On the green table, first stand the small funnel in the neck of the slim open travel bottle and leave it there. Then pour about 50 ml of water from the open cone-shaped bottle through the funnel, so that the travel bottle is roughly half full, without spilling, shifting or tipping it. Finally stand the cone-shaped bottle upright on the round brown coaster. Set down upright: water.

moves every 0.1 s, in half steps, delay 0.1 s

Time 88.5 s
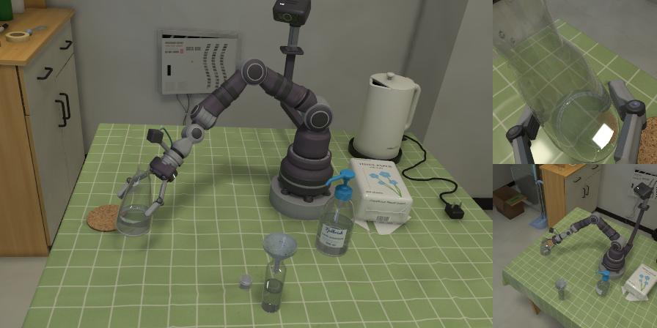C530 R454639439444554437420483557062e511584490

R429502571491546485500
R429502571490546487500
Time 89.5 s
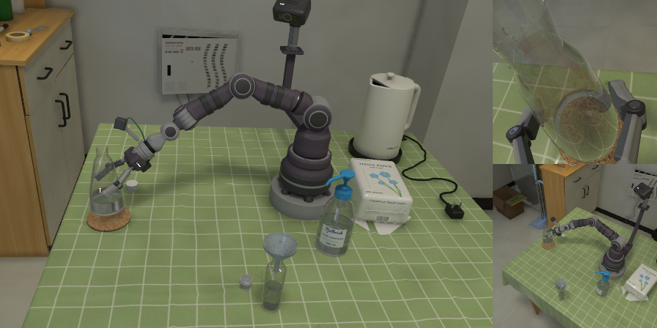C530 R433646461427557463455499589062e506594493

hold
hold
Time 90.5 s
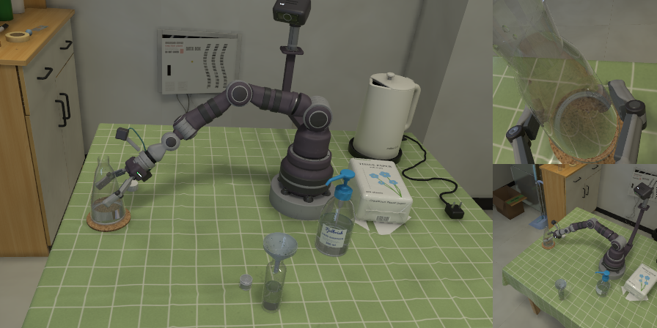C530 R434652461426556462454500589062e505598493

hold
R500502500500500500530
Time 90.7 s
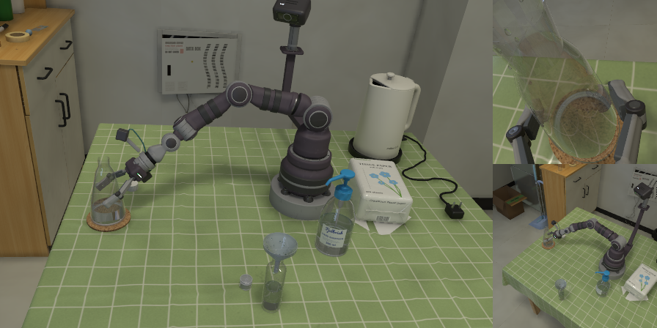C530 R434652461426556462455500589062e505598493

hold
hold
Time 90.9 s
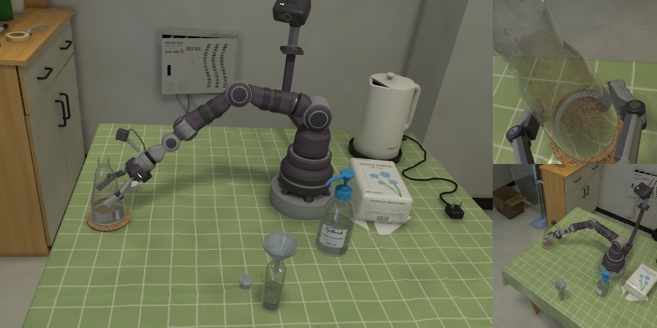C530 R434652461426556462455500589064e505599493

hold
hold
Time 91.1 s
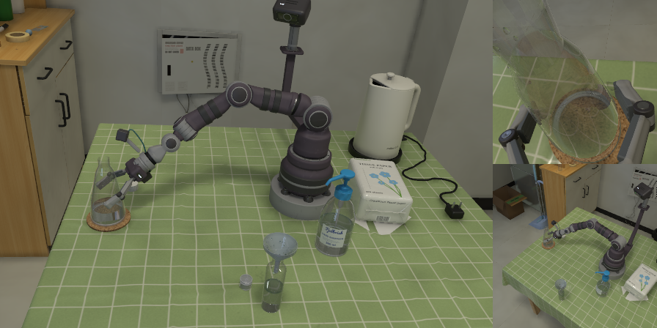C530 R434653461426556462454500589078e505599493

hold
hold
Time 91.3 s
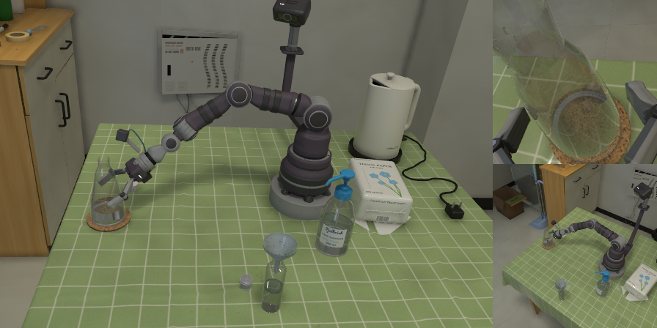C530 R434653461426556462454500589092e505599493

hold
R501498502
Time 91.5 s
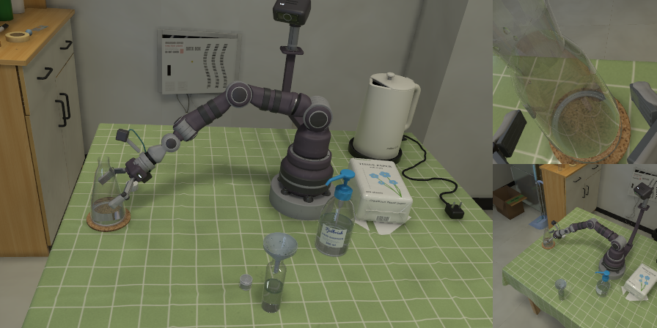C530 R434653461426556462454500589092e505599493

R509492505
R518484511
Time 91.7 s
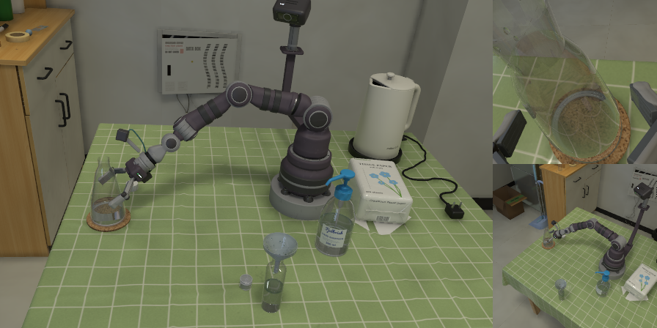C530 R434652462426556462455500589092e505598493

R538470520
R554454530e526426536
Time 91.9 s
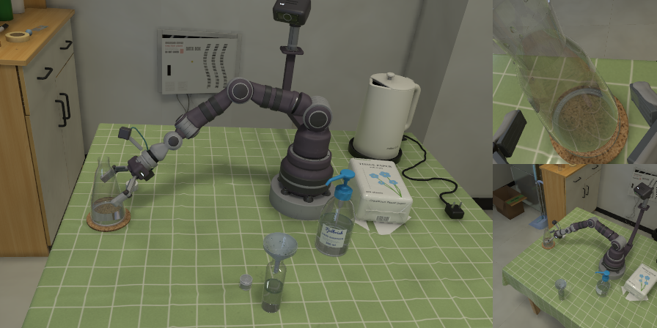C530 R436650463426556462455500589092e506594494

R565434536
R571420538
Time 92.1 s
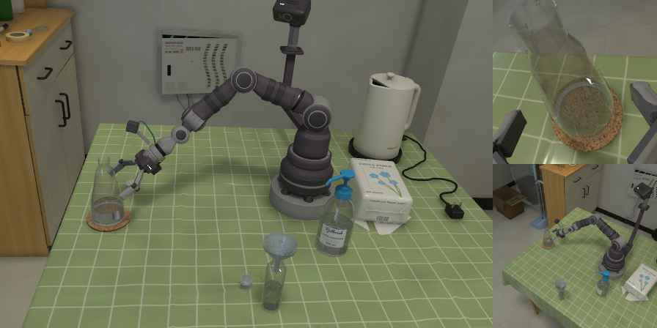C530 R442645466426556462455500589092e509587498

R567410535
R558410530
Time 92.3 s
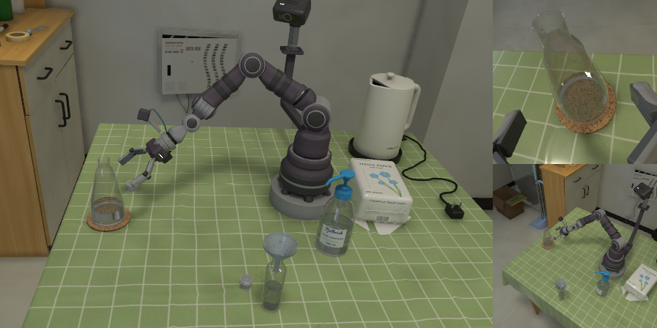C530 R447638469426556462455500589092e514579500

R544424524
R529446515
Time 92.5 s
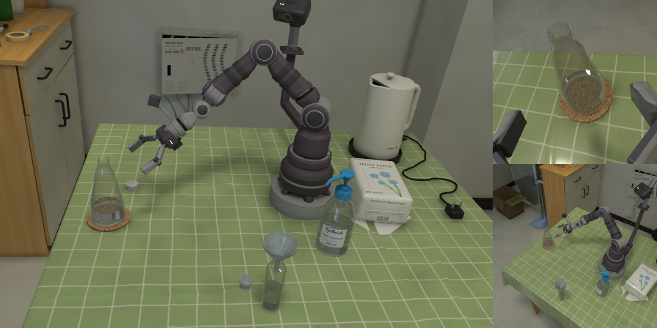C530 R452631471426556463455500589092e520573501

R517470508
hold
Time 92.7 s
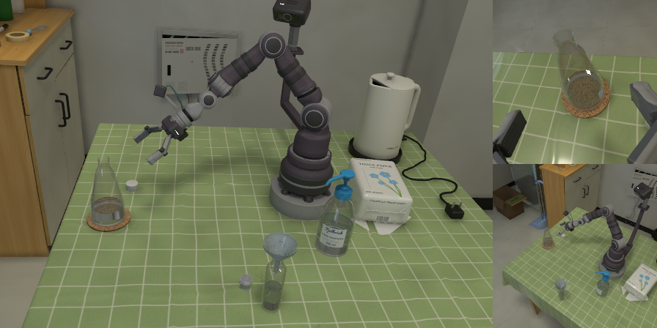C530 R454628472426556462455500589092e523570501

hold
hold
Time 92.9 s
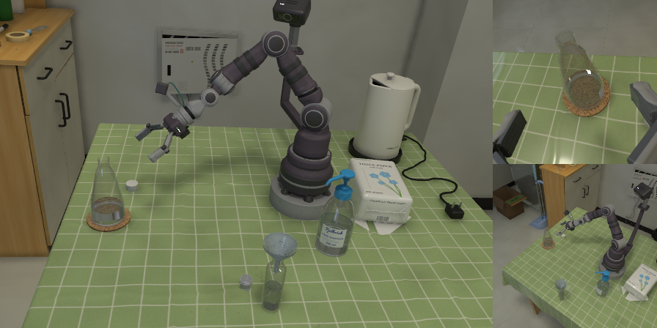C530 R454627472426556462455500589092e523570501

hold
hold
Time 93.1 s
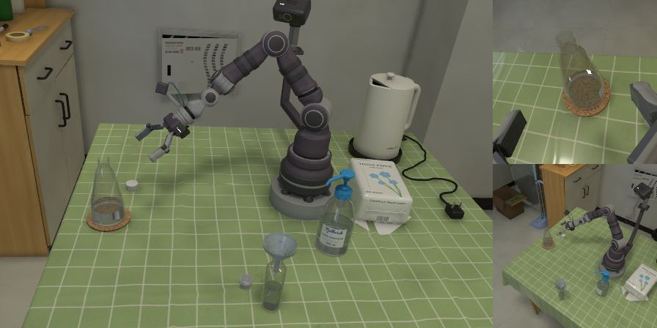C530 R454627472426556462454500589092e523570501

hold
hold
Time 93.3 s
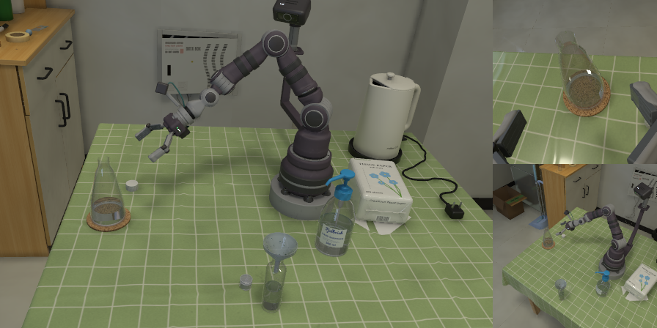C530 R454627472426556462454500589092e523570501

hold
hold
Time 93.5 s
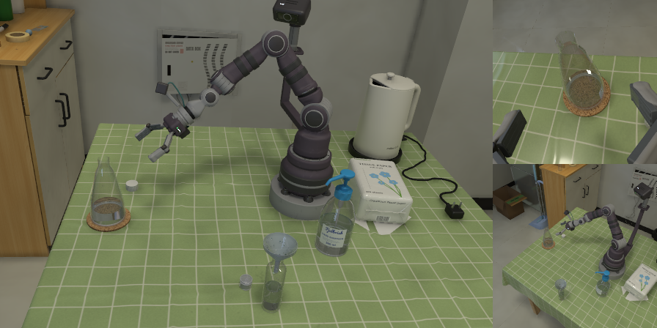C530 R454627472426556462454500589092e523570501

hold
hold
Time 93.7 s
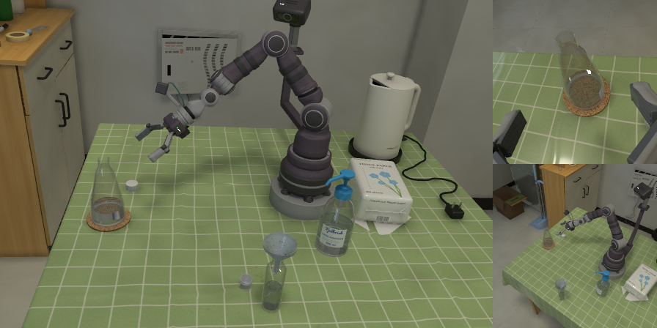C530 R454627472426556462454500589092e523570501

hold
hold
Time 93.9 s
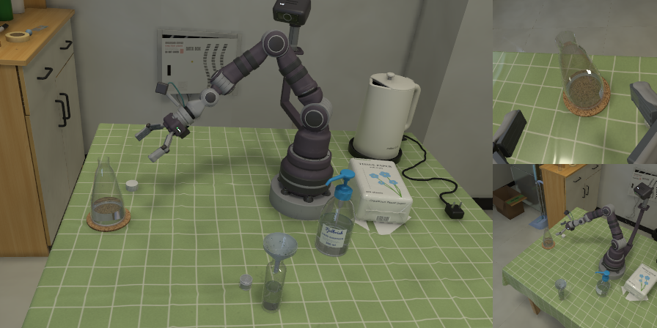C530 R454627472426556462454500589092e523570501

hold
hold
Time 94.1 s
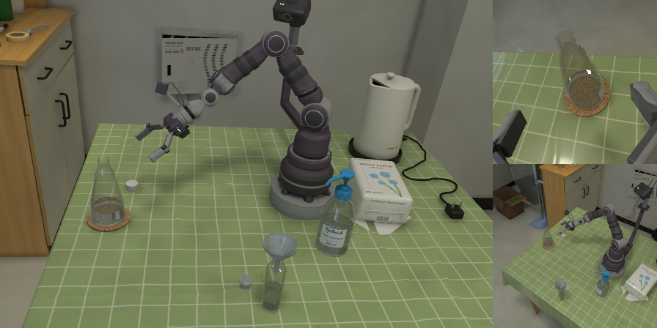C530 R454627472426556462454500589092e523570501

hold
hold
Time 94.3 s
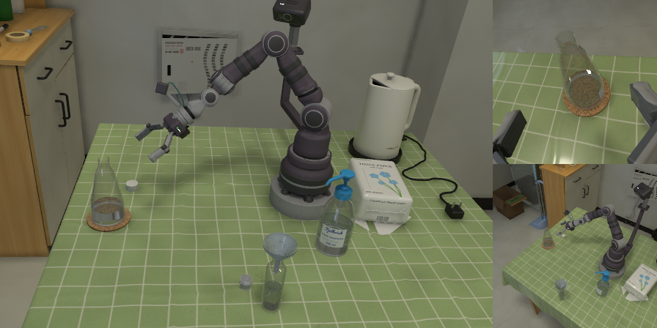C530 R454627472426556462454500589092e523570501

done
